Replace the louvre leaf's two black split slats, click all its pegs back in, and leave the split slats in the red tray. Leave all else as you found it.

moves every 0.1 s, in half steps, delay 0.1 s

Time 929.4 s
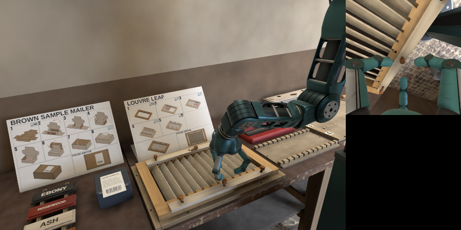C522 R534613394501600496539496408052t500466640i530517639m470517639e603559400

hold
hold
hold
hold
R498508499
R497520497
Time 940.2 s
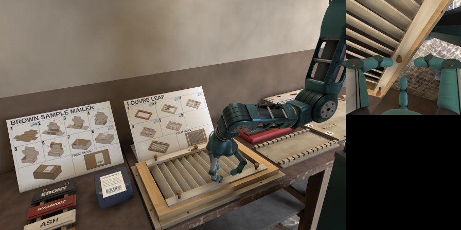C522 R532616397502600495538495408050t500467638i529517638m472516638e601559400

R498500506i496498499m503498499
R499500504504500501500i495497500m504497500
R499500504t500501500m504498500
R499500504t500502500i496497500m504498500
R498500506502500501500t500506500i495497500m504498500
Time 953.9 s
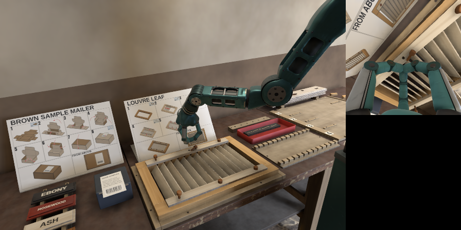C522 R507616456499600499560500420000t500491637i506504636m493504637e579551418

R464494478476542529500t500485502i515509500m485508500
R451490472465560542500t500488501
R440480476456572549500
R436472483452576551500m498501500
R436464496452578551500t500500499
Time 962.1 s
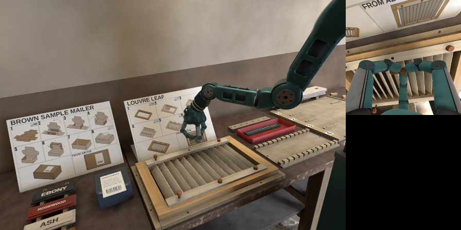C522 R516615458500600500594500466011t500486634i511506634m488507635e589555419

hold
R499484502500492503500
R497464500499484507500
R496438499501472514500
R496420499503460518500
R496424499508448525500m510494493
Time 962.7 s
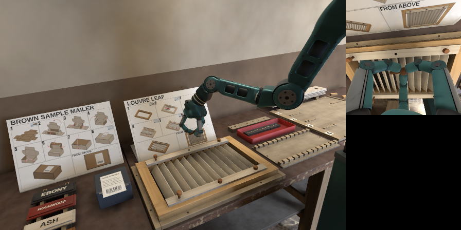C522 R515606458493600501598507480011t500486634i511506634m488507635e591555419

R496442499511436527500
R493470499518428531500
R489488501523424535500
R489500501529424537500
R487502503536422538500
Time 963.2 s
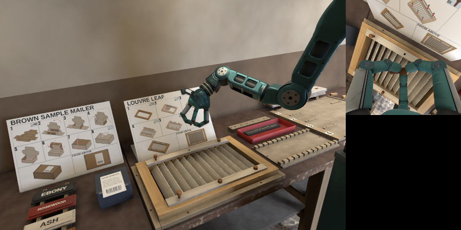C522 R512596458465594503586530541011t500486634i511506634m488507635e596557420

R486502501545422540500
R483500502552424541500
R484500500558428540500
R484502500563432540500
R484508500569436539500
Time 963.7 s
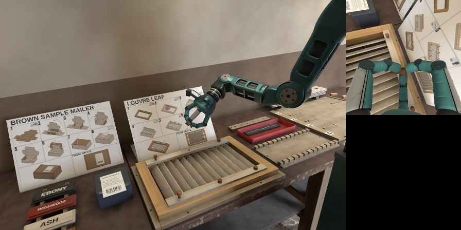C522 R508596458432573506529519594011t500486634i511506634m488507635e597556423

R484516500572442539500
R484538500567452535500
R487560500561462530500
R490578497552472522500
R495582496541480516500
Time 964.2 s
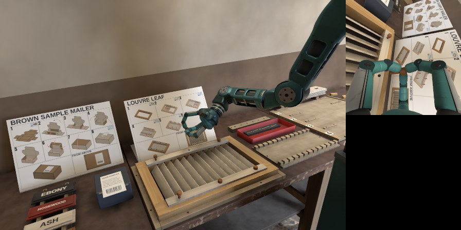C522 R503604458411544506488464593011t500486634i511506634m488507635e596556424

R498566496525488510500
R501546498513494506500
R500530500
R502522501501500498500
R500514500
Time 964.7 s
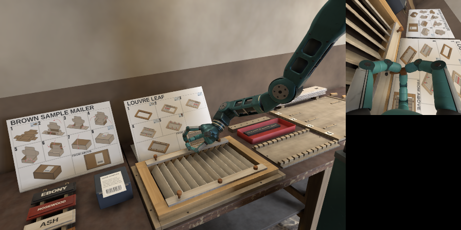C522 R503618457407537505485449584011t500486634i511506634m488507635e593554428

R500510500
hold
R500502500
hold
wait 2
R500502503
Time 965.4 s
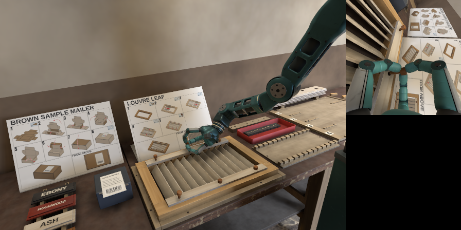C522 R503620457407537506484449584011t500486634i511506634m488507635e591553429

R499502504
R499504504
hold
hold
Rt500507495i492494494
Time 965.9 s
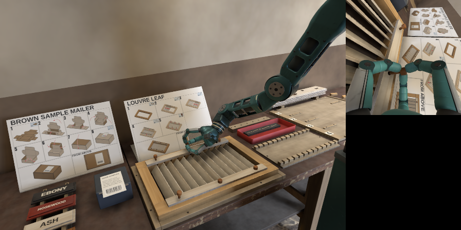C522 R503621458407537506484449584011t500486634i511506634m488507635e590552430

hold
hold
R500502500
hold
R500500500
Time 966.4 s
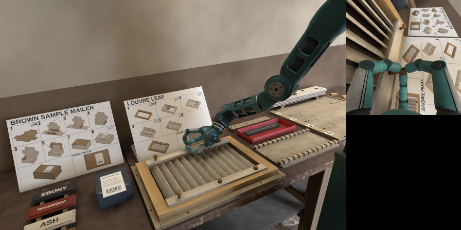C522 R503621458407537506484449584011t500486634i511506634m488507635e590552430

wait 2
R500502500
R500504500
R500504500
R500504500
R500506500
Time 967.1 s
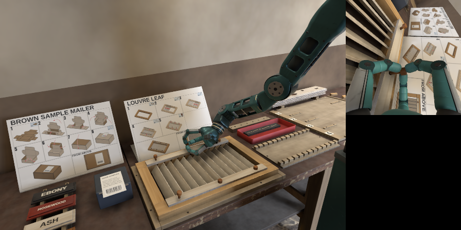C522 R503621458407537506484449584011t500486634i511506634m488507635e590552431

R500506500
R500504500
R500504500
hold
hold
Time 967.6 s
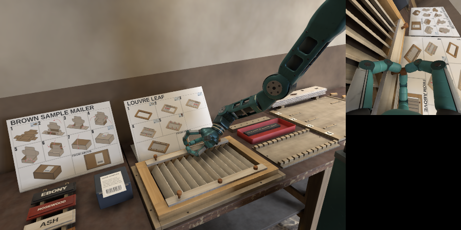C522 R503623458407537506484449584011t500486634i511506634m488507635e589551432

hold
hold
hold
R500502503
R500504503
hold
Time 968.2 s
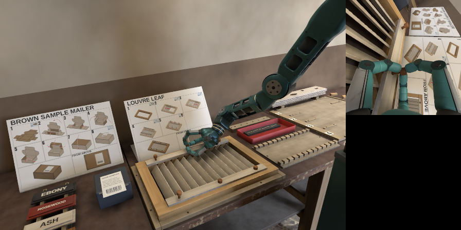C522 R503623458407537505484449584011t500486634i511506634m488507634e589551432

hold
hold
R499500502
hold
hold
hold
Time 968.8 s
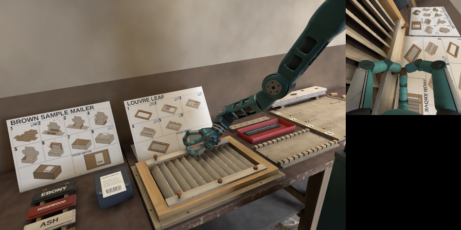C522 R503623458407538506484449584011t500486634i511506634m488507634e589551432

Ri492494493m509495494
hold
hold
hold
Rt500505497i494496496m507496496
Rt500501499i498499499m502499499
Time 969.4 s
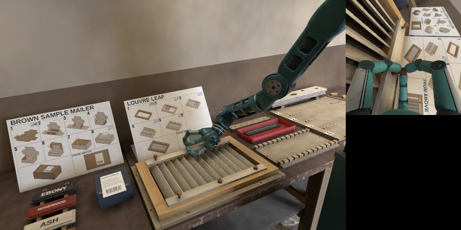C522 R503623458407537506484449584011t500486634i511506633m488507635e589551432

Rt500499500i501500500m499500500
Rt500499500
Rt500498500i501501500m499501500
Rt500498500i502501500m498501500
Rt500493501i506504500m494504500
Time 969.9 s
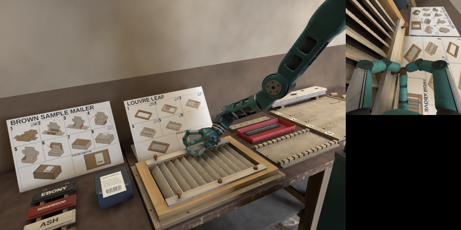C522 R503623458407537506484449584015t500484634i513507634m486508635e589551432

Rt500490503i508505501m493504501
Rt500489504i507504502
Rt500490503m497502501
Rt500492503
hold
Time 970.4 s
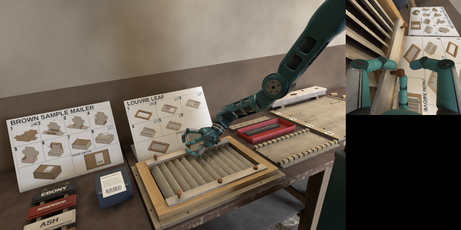C522 R503622458407537506485449585033t500474635i521512636m479512636e588551433

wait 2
Rt500496503
R501504496t500497503
R503504497
R507500498
R513494497t500498502
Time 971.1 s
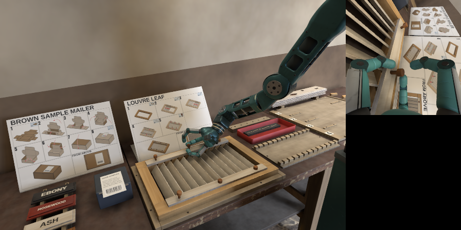C522 R503622458407537506484449585035t500472637i521512636m479512636e589551432

R521490497t500499501
R524488496502500501500t500503499
R525484498t500504498
R523480498
R517468498
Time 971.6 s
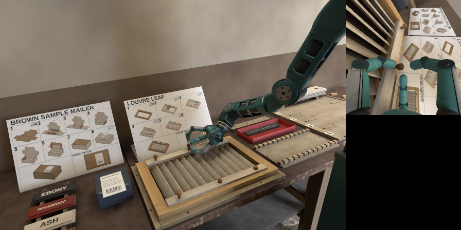C522 R508619458407537506485449584034t500474637i521512636m479512636e595555427

R511458499
R508458499
R506470499
R503484500
hold
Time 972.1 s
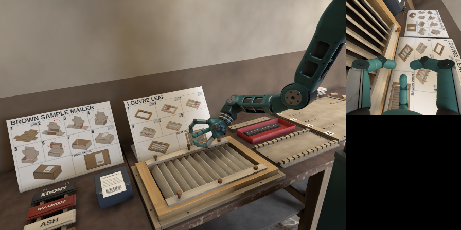C522 R511610458407537506485448584034t500474637i521512636m479512636e601557421

hold
hold
hold
R498498499511494493500t500503500i498499501m502499501
R497496497524486486500t500505500i496498501m504498501
R495494496543476476500m504498500
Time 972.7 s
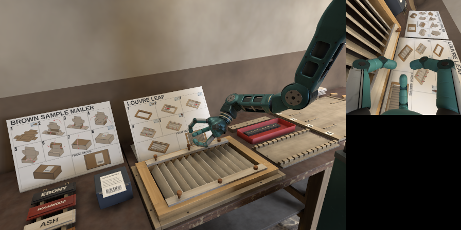C522 R511610457408540505481445581031t500476637i521512637m479512637e601557421

R495494496558466468500t500504500i495497500m505497500
R494492498568456463500t500504500i495497500m505497500
R494492501570450459500t500504500i495497500m505497500
R493492502570446459500t500504500i495497500m505497500
R493494502566442458500t500504500i495497500m505497500
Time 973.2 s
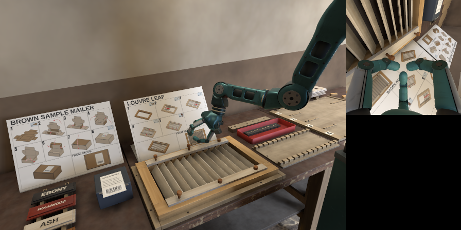C522 R510609457423563503440426529016t500483637i513508637m487508637e597557419

R492496501561436457500t500504500i495497500m505497500
R492496501557430456500t500505499i495497499m505497499
R493498499550426458500t500505499i495497499m505497499
R493498499544424459500t500505500i496497500m504497500
R493500499540422461500t500504500
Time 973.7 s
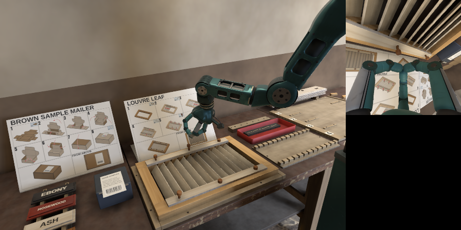C522 R509609457450586501424456452002t500490636i507504637m493504637e585553419

R493500499535418461500t500505500
R494508498528414461500t500502498i496497496m504497496
R493516499523414460500t500502498i494497496m506497496
R494526501516416462500t500502498
R493530499510422466500i494496496
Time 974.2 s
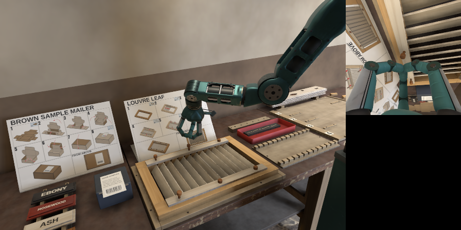C522 R508611457483599500474496404000t500492637i507504639m493504639e576550418

R497526500505440475500
R498518499503462484500
R500508500501482493500
R500502500501494498500
hold
